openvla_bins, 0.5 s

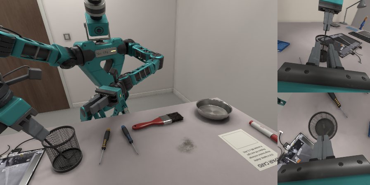R -254 106 362, 22 70 68, 89 14 -43, 5. L -166 54 484, -50 46 -74, -86 -16 48, 22. Camera 369, -7 -91 -41

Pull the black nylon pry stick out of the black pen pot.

130 119 127 133 125 124 0 128 128 128 128 128 128 59
